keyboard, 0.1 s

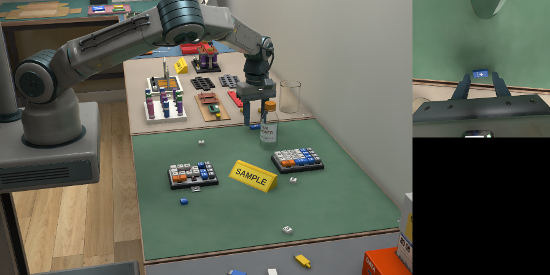R 137 625 1390, -1 100 -1, -93 -1 -36, 45. Base. Camera 652, -1 44 90, 100 2 0

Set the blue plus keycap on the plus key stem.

> f3
